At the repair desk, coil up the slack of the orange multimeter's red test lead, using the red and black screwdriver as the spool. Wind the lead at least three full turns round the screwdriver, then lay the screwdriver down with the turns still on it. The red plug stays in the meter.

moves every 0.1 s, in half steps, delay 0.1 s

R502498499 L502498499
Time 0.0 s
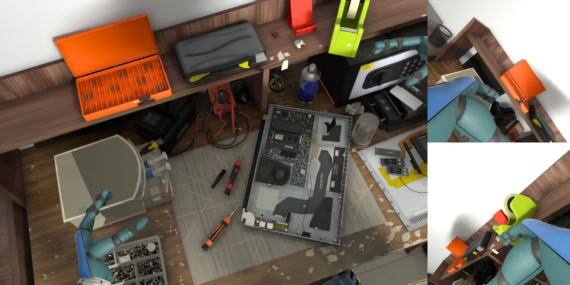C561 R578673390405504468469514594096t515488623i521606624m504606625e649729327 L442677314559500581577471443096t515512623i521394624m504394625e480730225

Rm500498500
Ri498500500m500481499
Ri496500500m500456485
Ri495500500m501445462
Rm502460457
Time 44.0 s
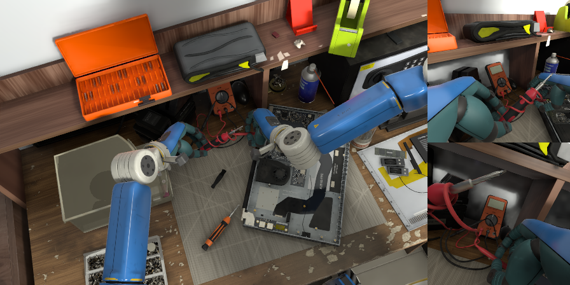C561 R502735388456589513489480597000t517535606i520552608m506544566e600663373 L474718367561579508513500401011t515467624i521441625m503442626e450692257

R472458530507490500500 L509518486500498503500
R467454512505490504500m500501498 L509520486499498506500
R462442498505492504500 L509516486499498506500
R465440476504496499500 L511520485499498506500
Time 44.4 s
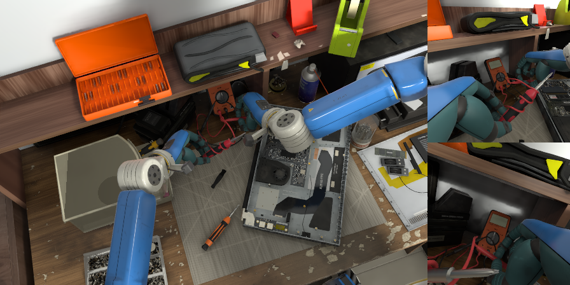C561 R494725393455588515482475595000t517535606i520552608m506545563e598657373 L476724364559580508515500401011t516467624i521441625m503442626e449694253

R470434455505502496500e462464488 L511516487501498504500e502498489
R479438436505506494500e457460485 L507514490499496506500e503496490
R485444422504508492500e451462481 L507510493499496506500
R498460412504508492500e460472482 L508508494499496506500
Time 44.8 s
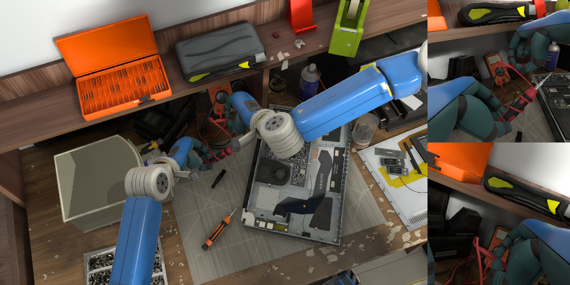C561 R490714384458589518483472595000t517535606i520552608m506545563e592651371 L477727362556582509517500401011t516467624i521441625m503442626e449694251

R509472407504506492500e459480481 L508504497501496504500
R521492410e471494487 L509500499500496503500
R533510412500504500500e480508492 L506498498498496501500
R542530425497504507500e488522497 L504496499500494500500
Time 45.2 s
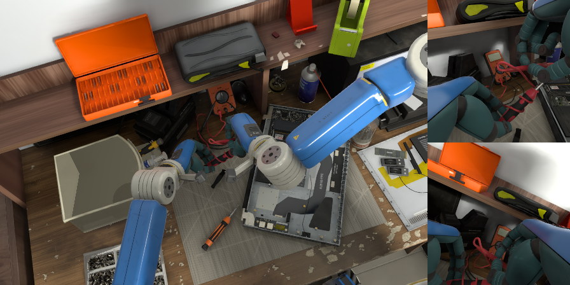C561 R492711366462590522486471595000t517535606i520552608m506545563e584647367 L478728361554583511520500402011t516467624i521441625m503442626e449694250

R547544439497504510500 L506494501
R549554459498502511500 L506494501500496497500
R548558478497500512500 L504492502500496497500
R544560503495496511500e535540517 L504494502500498497500
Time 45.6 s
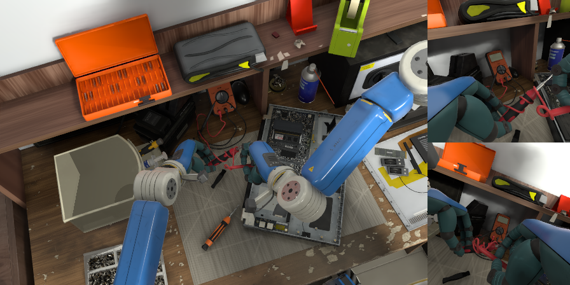C561 R500720355457588521490471595000t517535606i520552608m506545563e584653368 L478728362555583513523500403011t515467624i521441625m503442626e449694249

R538558522494492509500e547528518 L502492503500500497500e502504503
R529550543494486509500e560516521 L501492502500500497500e500498503
R518540556493480507500e570508521 L501492502
R507526567492476503500e566492519 L500492500500502500500
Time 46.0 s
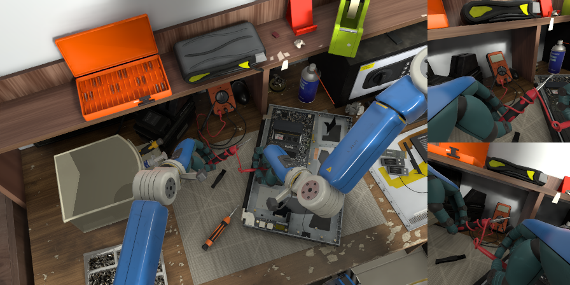C561 R506732360449585515485474595000t517535606i520552608m506545563e593659371 L478727362556582513523500403011t515467624i521441625m503442626e449695249

R496514572493472500500e559482514 L499494498
R487502564493474500500e543480508 L496494498500502503500
R485494548494478502500e528484504 L498496497500502503500
R487492527496484501500t502511495i502489492 L499496498
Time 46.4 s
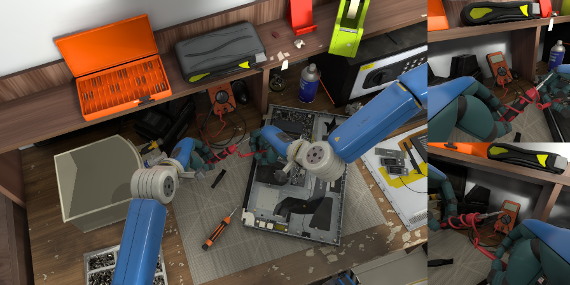C561 R505735373448585501468479592000t517535606i520552608m506545563e604657374 L477726362555582512522500402011t516467624i521441625m503442626e449694250

R494492512498492501500
hold
hold
hold
hold
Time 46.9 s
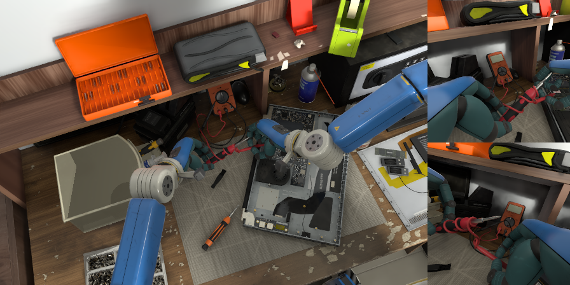C561 R503734375447585497463480591000t517535606i519552608m506545563e606655374 L477726362555582512522500402011t516467624i521441625m503442626e449693250

hold
R493494507498494501500 L500496497500502503500
R485492516496488501500 L496496495
R474484522492480503500 L494496495499502506500
R467480519491476504500 L493498493499500506500
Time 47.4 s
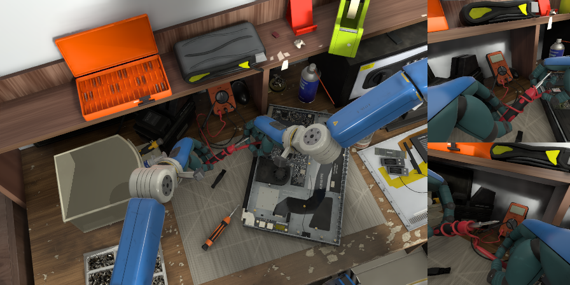C561 R501734377447585492458482589000t517535606i519552608m506545563e607655374 L476726362554583511521499402011t516467624i521441625m503442626e449693250

R463474514491474504500 L489498491500500507500
R463474507491476501500 L487500489500500507500
R467474499493478500500 L487498489499500506500
R472480496497482500500 L488500494497500507500
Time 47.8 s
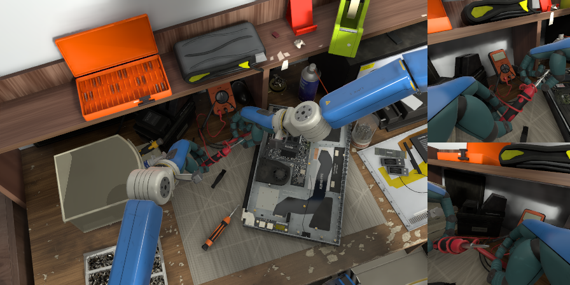C561 R493729379449583476442487580000t517535606i519552608m506545563e603650373 L473727360550586511521500402010t516467624i521441625m503443626e448692248

R479492505504486495500 L485498506497504517500
R487502519510490490500e455470486 L484498522497510527500
R490516524513492488500 L484506529497514530500
R494530522514492485500 L484518526497512530500
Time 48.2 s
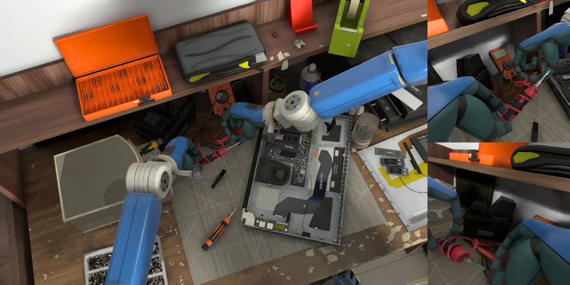C561 R489729381455586476435487575000t518535606i519552608m506545563e598647372 L469728363539592507517501401011t516467624i521441625m503443626e448690251

R496538518515492484500 L491526521496512532500
R495538514517492485500 L496526518496512532500
R497540510515492487500 L501526514496512532500
R497538507513492488500 L503526510497512530500
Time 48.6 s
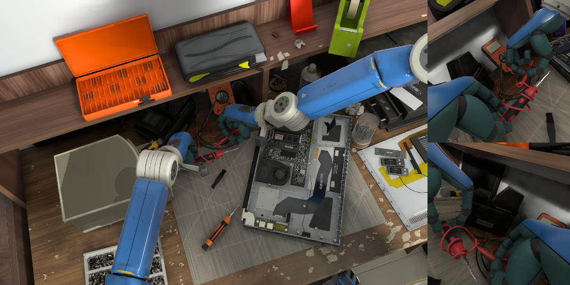C561 R488737385465592483430486570000t518535606i519552608m506545563e589645369 L466734367519598502508500400011t516467624i521441625m503443626e449689259

R500532503509494491500 L504526505499508518500
R502528499 L503524500500502507500
R503520498 L502518499
R504512499 L502510499
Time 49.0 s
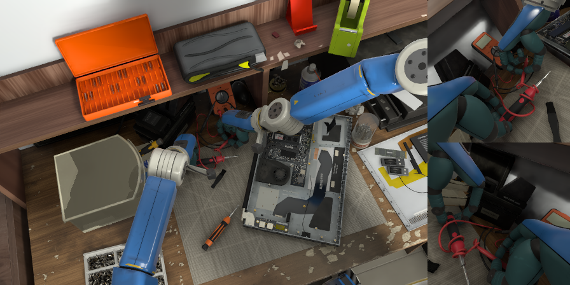C561 R488745386471595486426487566000t518535606i519552608m506545563e583649367 L466740368508600500504500400011t516467624i521441625m503442626e450690261

hold
L503500498
R502496499
hold
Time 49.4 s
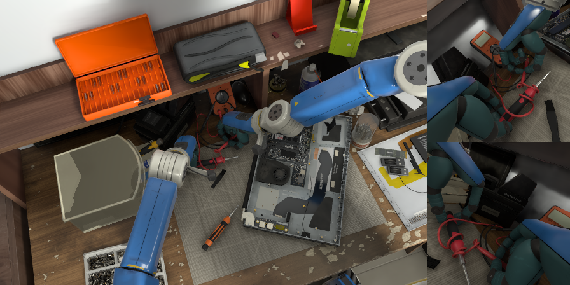C561 R488746386471595486427487567000t518535606i519552608m506545563e584651367 L466741368508600500504500400011t516467624i521441625m503442626e450691261

hold
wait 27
Rt502510496i503489491
hold
hold
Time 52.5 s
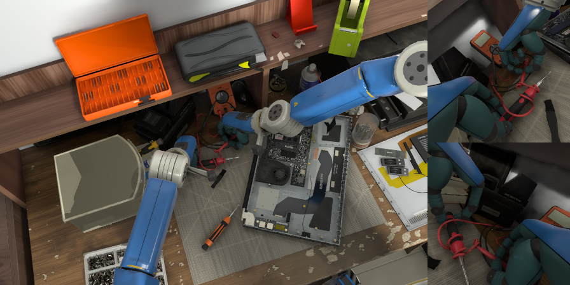C561 R488746386471595486427487567000t518535606i519552608m506545563e583651367 L466741368508600500504500400011t516467624i521441625m503442626e450691261

hold
hold
hold
hold
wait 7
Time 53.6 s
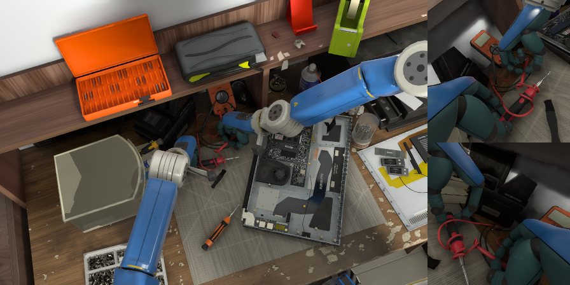C561 R488746386471595486427487567000t518535606i519552608m506545563e583651367 L466741368508600500504500400011t516467624i521441625m503442626e450691261

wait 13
Rt501509496
Rt500505498i501494496
Rt500499500i500501500
Rt500497500i500502500
Rt500495501i499504500
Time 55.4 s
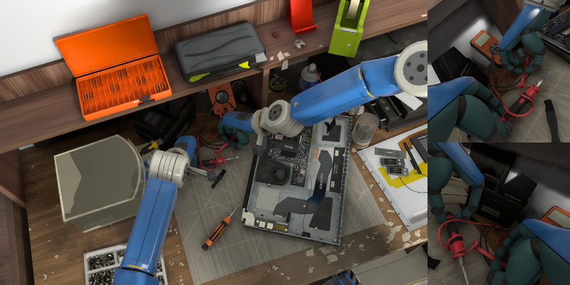C561 R488746386471595486427487567000t518534607i519553608m506545563e583651367 L466741368508600500504500400011t516467624i521441625m503442626e450691261

Rt500491501i499513500m500499503
Rt500494501i499511500m500499506
Rt500498500m500498507
Rm500500506
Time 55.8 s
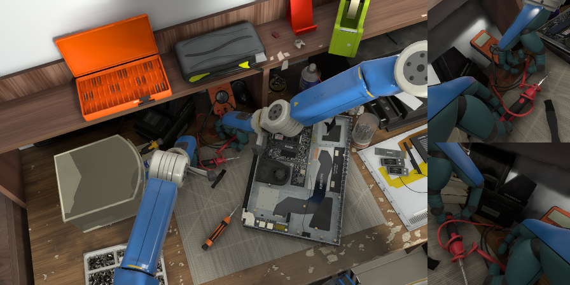C561 R488746386471595486427487567011t518528607i518564608m506543567e583650367 L466741368508600500504500400011t516467624i521441625m503442626e450691261

Rt500501499m500500505
Rt499501499m500501504 L503494498500498500500
L502494496500494500500
L503494493500490500500
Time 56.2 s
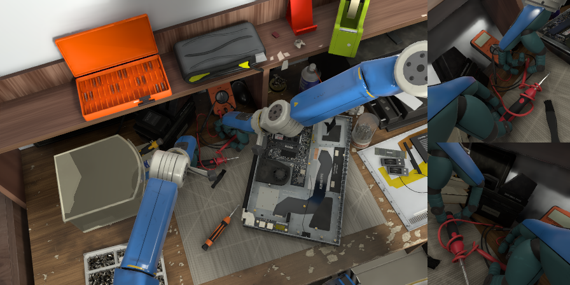C561 R488746386471595486427487567010t517529606i518565608m506544573e583651367 L466741368508600501505500400011t516467624i521441625m503442626e450691261

R502490499 L503494490500486500500
R503478498t500500501 L505492486498482501500
R506458498 L505494484498478501500
R512442499498500501500e506448495 L508494484501476502500
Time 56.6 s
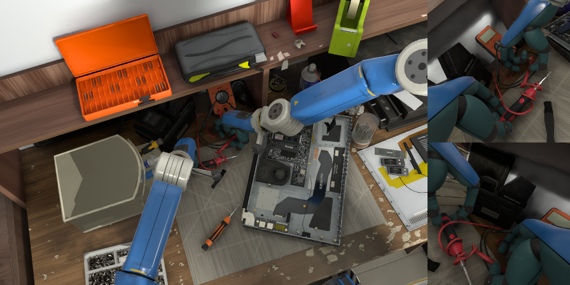C561 R488744386471595486426487566010t517529606i518565608m506544574e584649367 L466740366508600501516499401011t516467624i521441625m503442626e450691260

R531436495495500506500e537452507 L507496483501474502500
R558438488487498512500 L509496481500472500500
R580446484482496516500 L510496483500472500500
R590448484479496518500 L514496485500474500500
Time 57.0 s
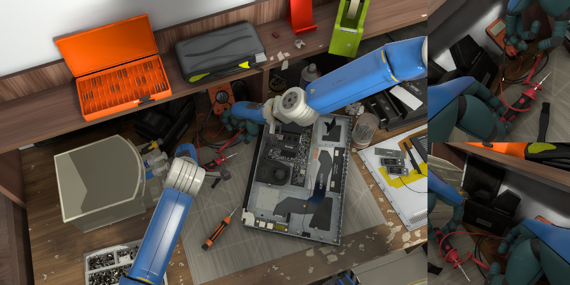C561 R495732384466592481427487567010t517529607i518565608m506544574e592640369 L467740362507600503534500406011t516467624i521441625m503442626e450693257

R591452483479496518500 L512500486500478500500
R586454482480496517500 L509500489500482500500
R577460484482496516500 L504500492500486500500
R565466485485496513500 L504500495500492500500
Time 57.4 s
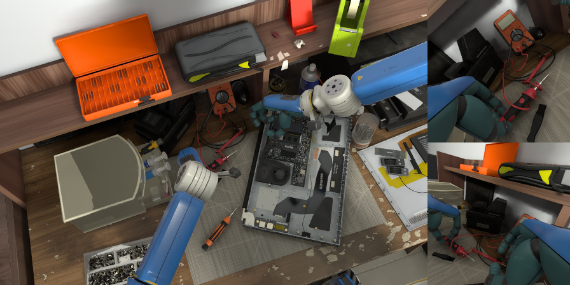C561 R512722380455584468427487567010t517529607i518565608m506544574e619641373 L469740360507600504548500412011t516467624i521441625m503442626e451695256

R551474488488498511500 L502500496498496501500
R536478491491498509500
R523486494494498505500
L502498499
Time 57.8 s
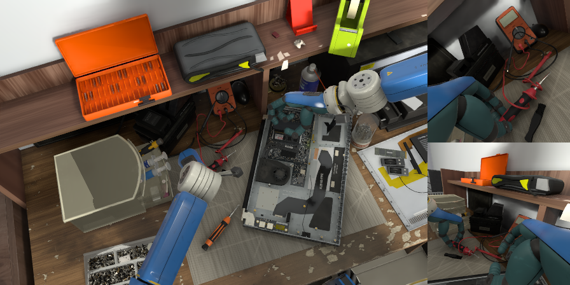C561 R522717378450577461427486567010t517529607i518565608m506544574e634643372 L469741359506600503550500413011t516467624i521441625m503442626e451696256

hold
hold
hold
hold
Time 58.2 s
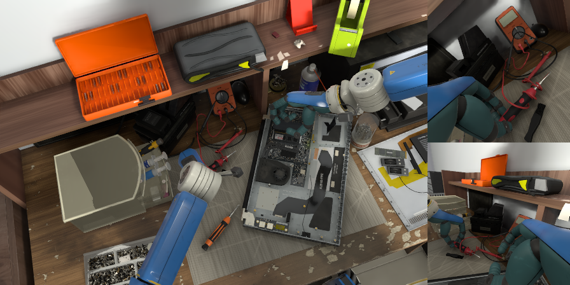C561 R522717378450577460427487567010t517529607i518565608m506544574e636643371 L469741359506600503550500413011t516467624i521441625m503442626e451696257

hold
R499498498
hold
hold
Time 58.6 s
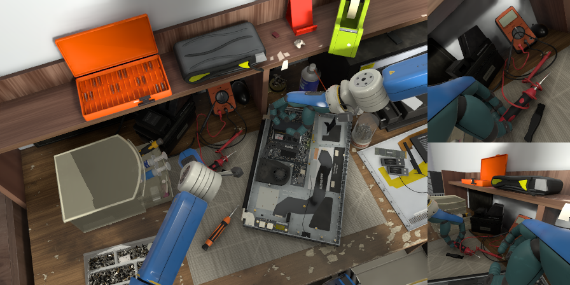C561 R522717378450577460427487567010t517529607i518565608m506544574e636643371 L469741359506600503550500413011t516467624i521441625m503442626e451696257

hold
Lt501485495i499511496m501506497
Lt500495499i500503499m500502499
Lt500501500i500499500m500499500
Lt500503500i500496500m500496500
Lt500505500i500495500m500493500
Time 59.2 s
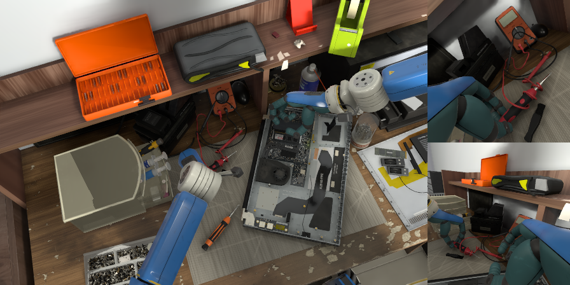C561 R522717378450577460427487567010t517529607i518565608m506544574e635643371 L469741359506600503550500413013t516469625i521440626m503442626e451696257

Lt500507500i500492500m500489500
Lt499504500i500495500m500493500
hold
Lm501500500
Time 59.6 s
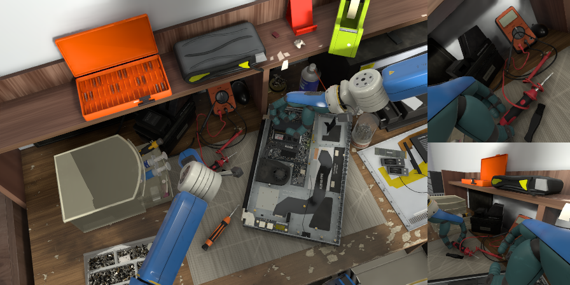C561 R522717378450577460427487567010t517529607i518565608m506544574e635643371 L469741359506600503550500413028t516475625i521432625m503432626e451696257

Lt500499500
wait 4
L500494497
L502484496
L504468495502500499500
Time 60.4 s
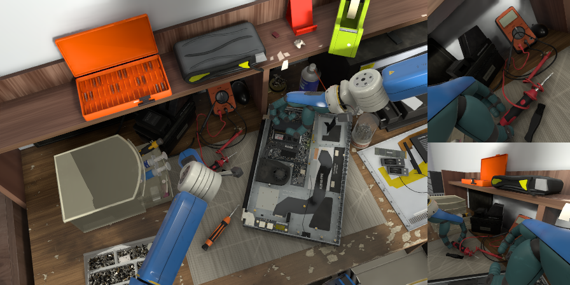C561 R522717378450577460427487567010t517529607i518565608m506544574e635643371 L469741359506600503550500413027t515474625i521432625m504432626e451696257

L502448489503500498500e486474495
L504432478505500494500
L500428456508500484500
L500432436514500475500
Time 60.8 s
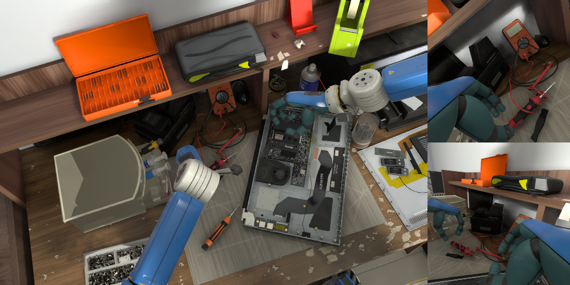C561 R522717378450577460427487567010t517529607i518565608m506544574e635643371 L470730356510599506550500413027t515474625i521432625m504432626e449692254

L498438425516500471500
L496444426516500471500
L497450438514500475500
L498460450512500479500
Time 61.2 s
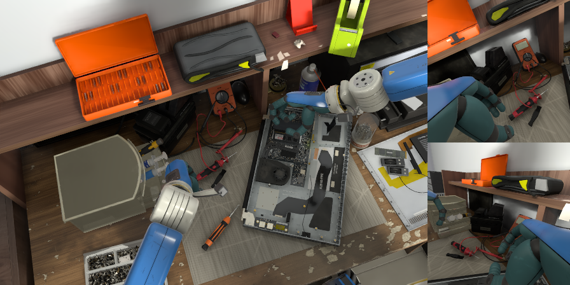C561 R522717378450577460427487567010t517529607i518565608m506544574e635643371 L470718343528594517550500413027t515474625i521432625m504432626e445686236

L500470463508500484500
L500478473506500488500
L502486486
L501494494500500497500
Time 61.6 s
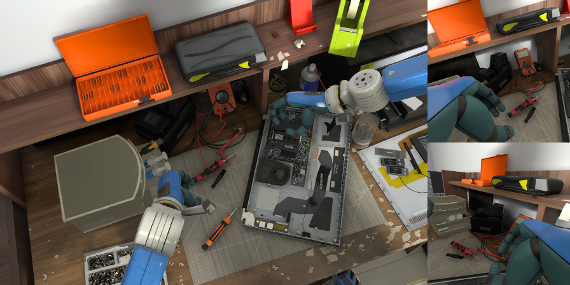C561 R522717378450577460427487567010t517529607i518565608m506544574e635643371 L470712336538590522550500414027t515474625i521432625m504432626e445680223

L502498499
hold
hold
hold
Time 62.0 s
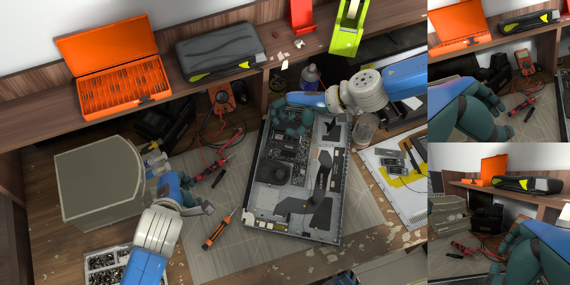C561 R522717378450577460427487567010t517529607i518565608m506544574e635643371 L470712336539589522550500414027t515474625i521432625m504432626e445680222

hold
hold
hold
hold
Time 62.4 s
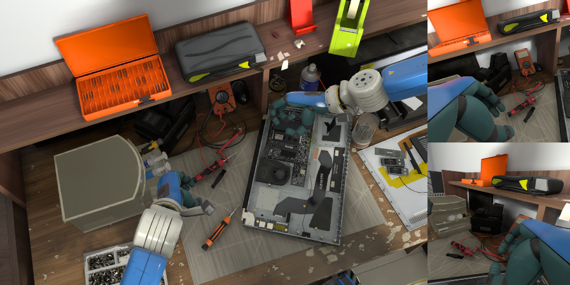C561 R522717378450577460427487567010t517529607i518565608m506544574e635643371 L470712336539590522550500414027t515474625i521432625m504432626e445680222

hold
hold
hold
hold
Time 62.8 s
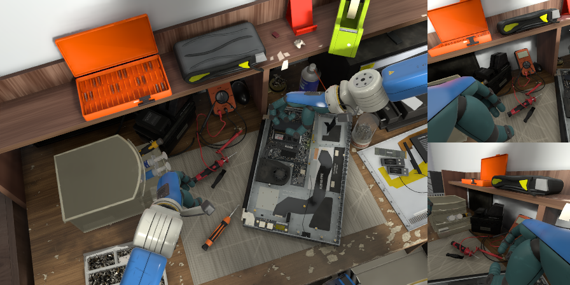C561 R522717378450577460427487567010t517529607i518565608m506544574e635643371 L470712336539590522550500414027t515474625i521432625m504432626e445680222

done
